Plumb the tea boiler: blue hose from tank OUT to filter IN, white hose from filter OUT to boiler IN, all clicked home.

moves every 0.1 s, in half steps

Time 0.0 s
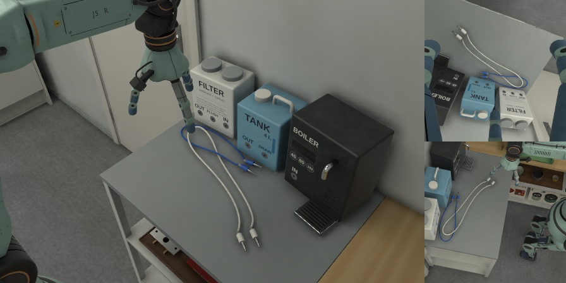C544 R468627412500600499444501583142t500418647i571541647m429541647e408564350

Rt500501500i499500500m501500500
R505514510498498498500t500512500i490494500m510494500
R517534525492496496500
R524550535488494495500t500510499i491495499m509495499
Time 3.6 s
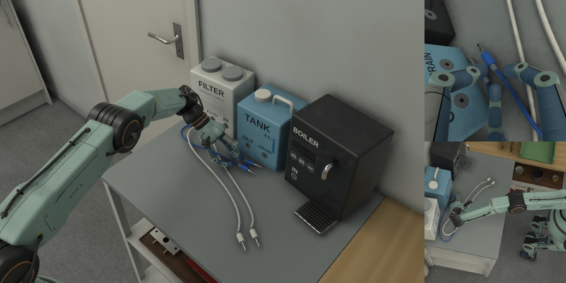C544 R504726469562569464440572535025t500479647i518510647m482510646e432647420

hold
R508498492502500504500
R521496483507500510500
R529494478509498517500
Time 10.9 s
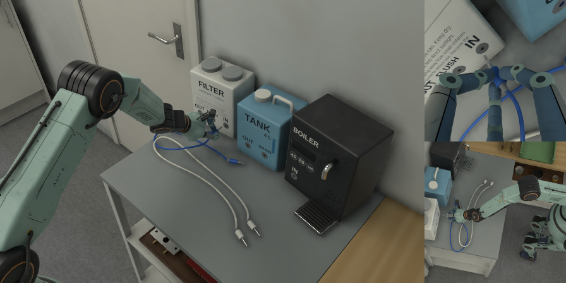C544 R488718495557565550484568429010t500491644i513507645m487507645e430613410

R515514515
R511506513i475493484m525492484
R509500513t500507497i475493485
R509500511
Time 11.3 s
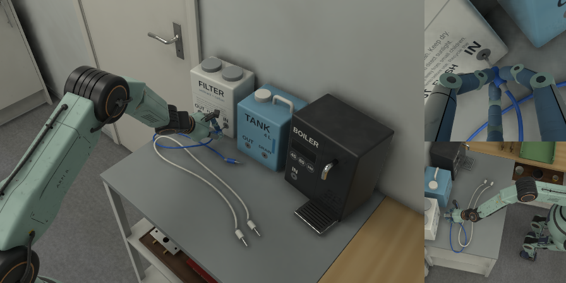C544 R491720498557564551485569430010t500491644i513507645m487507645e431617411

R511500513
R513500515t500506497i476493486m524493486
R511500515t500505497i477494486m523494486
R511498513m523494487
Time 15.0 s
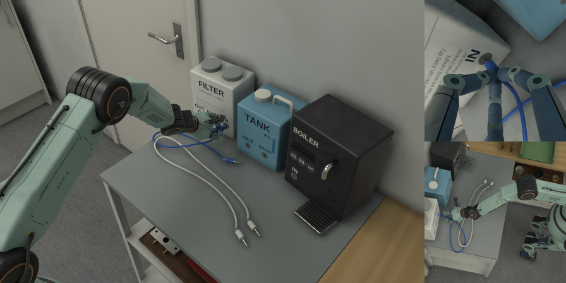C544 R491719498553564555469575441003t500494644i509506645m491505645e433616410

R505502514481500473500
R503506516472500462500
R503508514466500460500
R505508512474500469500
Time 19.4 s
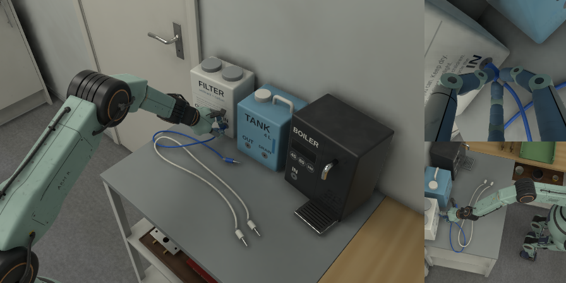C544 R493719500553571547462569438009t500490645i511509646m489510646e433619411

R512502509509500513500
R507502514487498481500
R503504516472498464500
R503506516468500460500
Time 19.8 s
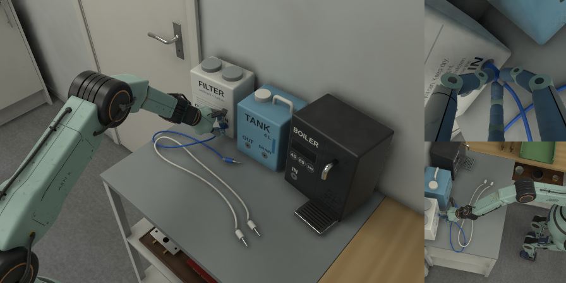C544 R494719501556570543466567434009t500491645i510509646m489509646e432621413

R503506516466500458500
R505508516468500460500
R505506514479500473500
hold
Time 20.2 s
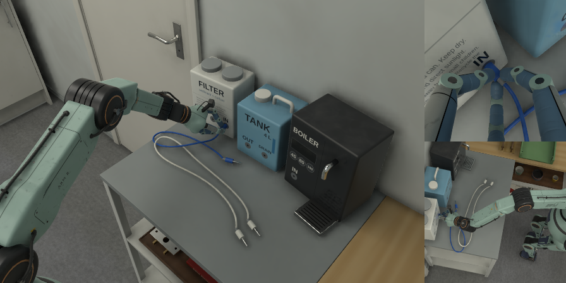C544 R493720502574561529482559421009t500491645i511510646m489509646e425629419

R510504509498498496500
Ri493492496
hold
R504504502
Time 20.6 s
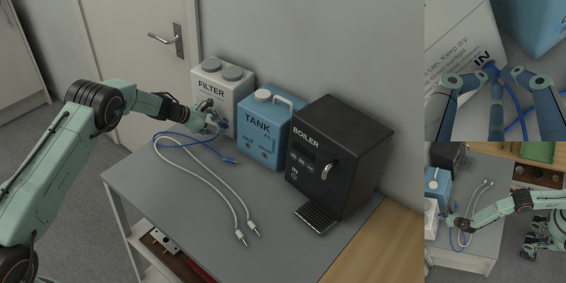C544 R493720502574561528483558420009t500491645i511510646m489509646e425630419

R498504494
R494504492
R495502490t500504498i494496497m505498498
R494502492t500504498i494497497m505498497
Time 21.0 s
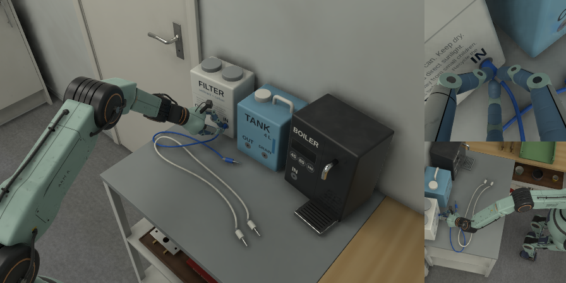C544 R493720501574560529484558420007t500488646i510505646m489505645e425627419

Rm505498498
hold
R500502498
hold
R498502498t500501499i497501499m502501499
R498502496t500496500i503504500m497504500
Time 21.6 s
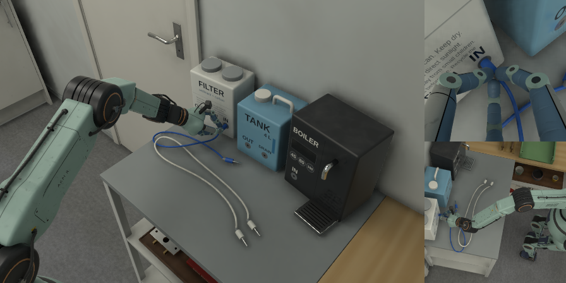C544 R492720500574560529484558420005t500489645i509503645m490504645e425627419

R494500494t500492501i508507501m493506501
R492496494t500491501i508507502m492507502
R486488495
R480480497t500498500m497502501
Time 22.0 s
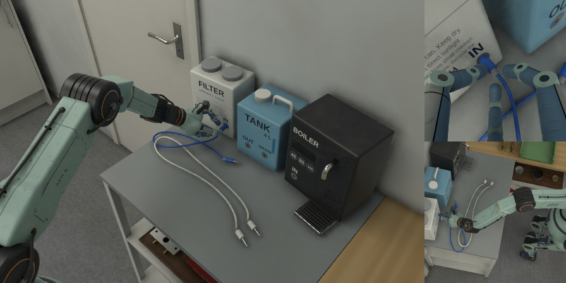C544 R490718499574560529484558420024t500479646i517510646m483510646e424625418

R470474492
R465470486
R475478489
R488490497
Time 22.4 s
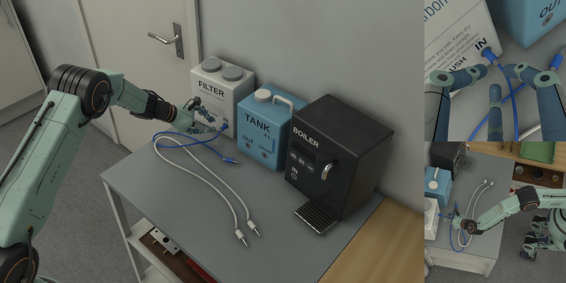C544 R484713497574560529484558420025t500479646i517510646m482510647e421618416

R498500500
hold
R502500498500502500500
R502500494504508502500
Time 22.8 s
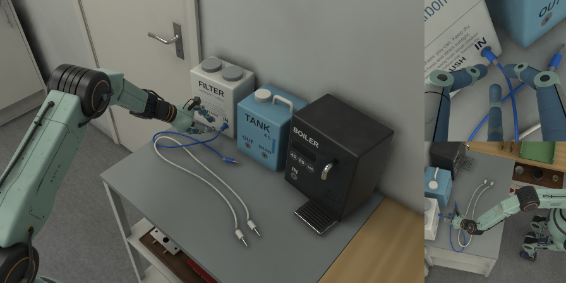C544 R484713497575560528483559421025t500479646i517510646m482510647e421618416

R505502488508516502500
R509504482514526505500
R509504478518534507500
R509504474520538507500
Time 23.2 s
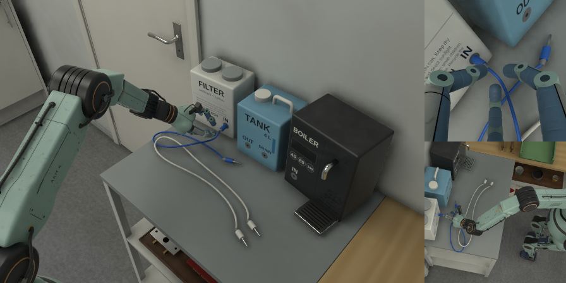C544 R486714492577561519465566433025t500479646i517510646m482510647e421619417

R512506473522540505500
R512510473522542505500
R511512475522542507500
R509514474524542507500
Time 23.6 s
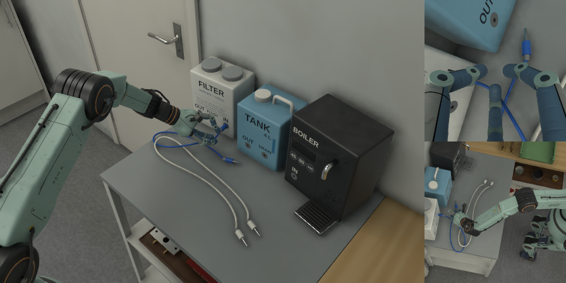C544 R488716486578563506445573460025t500479646i517510646m482510647e421621418

R509516474524544505500
R509516476522544505500
R509516478522542505500
R509516478520538505500
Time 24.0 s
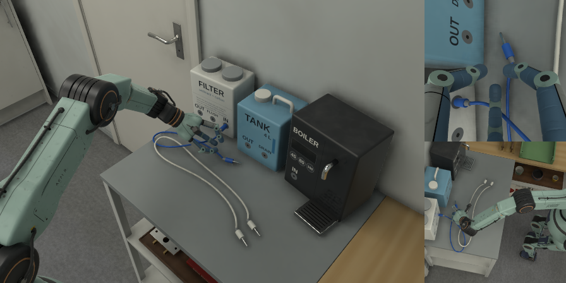C544 R490719481575565494434575489025t500479646i517510646m482510647e423626419

R509512478518536505500
R507512482516530505500
R505510488512522503500
R502504494508514500500
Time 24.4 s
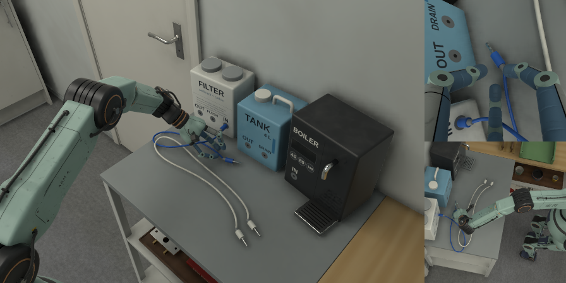C544 R491722477571569485432572514025t500479646i517510646m482510647e425629419

R502500498
R500500500500500500500
R500500500
R500500500
R512508497
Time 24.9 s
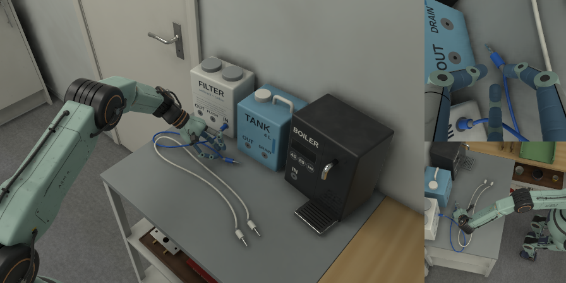C544 R491722477570569485432572515025t500479646i517510647m482510647e425629419

R525516491
R533522490
R535522490500502500500
R526522493
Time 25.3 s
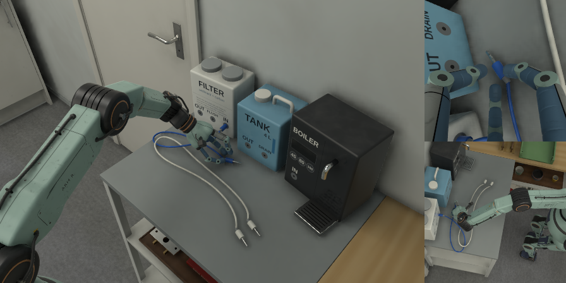C544 R498726475570569484432572515025t500479646i517510646m482510647e428633419

R516522495
R508520498
R502514500
hold
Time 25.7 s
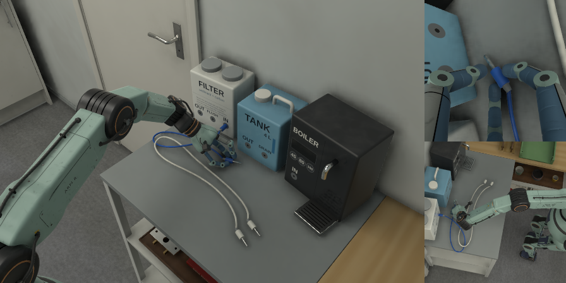C544 R500730474570569484433572516023t500479646i517508646m482509646e430636419

hold
R500506498i501503501
Ri501504501m500503501
Rt500503500i498502501m503501501
R500508500t500504500i496500501m504500501
Rt500504501m504500501
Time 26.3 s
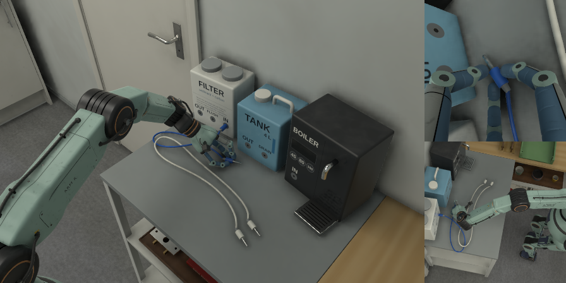C544 R500730474570569484433572516019t500482646i516507646m484507646e430636419

R500508500t500504500i496500500m504500500
Rt500502499i496501499m504501499
Rt500505497i491498496m509498496
R502506498t500509495i486495492m515495492
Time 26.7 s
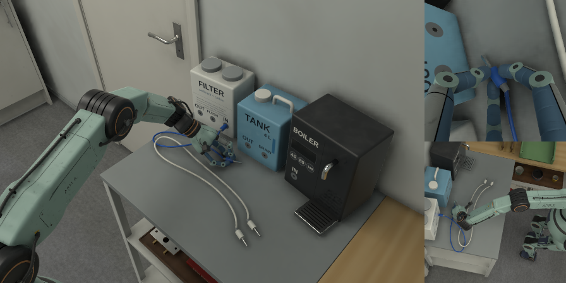C544 R500730474570569484433572516013t500485646i514504646m486505646e430637419

Rt500509495i484495491m516494491
hold
Rm515495492
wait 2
R500498500
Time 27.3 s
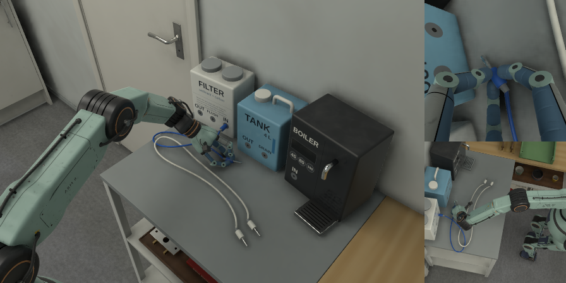C544 R500731474571569484433572516011t500487644i513504645m487504645e430637419

R500490500
R500482500t500506497
R498478498t500505498m516495491
R498472500
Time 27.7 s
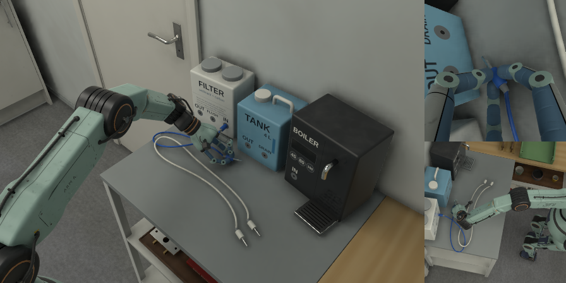C544 R500727474570569484433572516010t500488644i513504645m487504645e430634419

R500462502
R500460500i484496492
R500462500t500504498
R500474500m516495491
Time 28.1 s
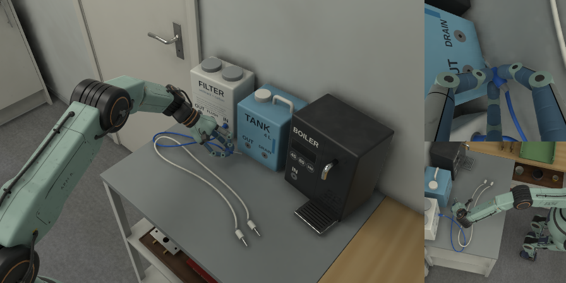C544 R500719474570569484433572516010t500488644i513504645m487505645e429628417

hold
hold
Ri483497491
Rm516495491
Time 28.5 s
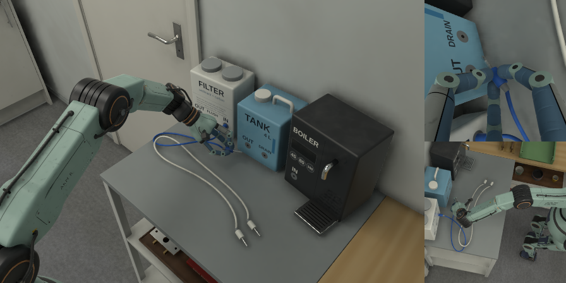C544 R500718474570569484433572516010t500489644i514504645m487505645e429628417

R502500498498490498500
R502502496494478496500
R502502492492468496500
R505500488492460496500m517495490
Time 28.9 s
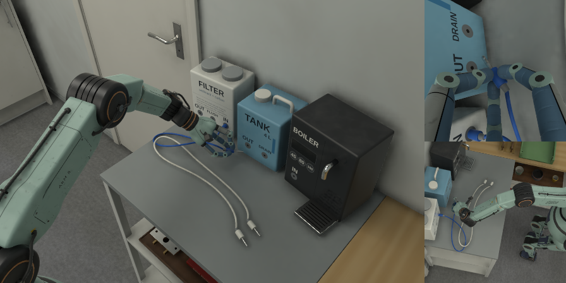C544 R501718474574566494433575500010t500489644i513504645m487505645e429623415

R505500486490454495500t500503499
R505500486488450497500
R505500486488450497500i483497491
R503498486488450497500
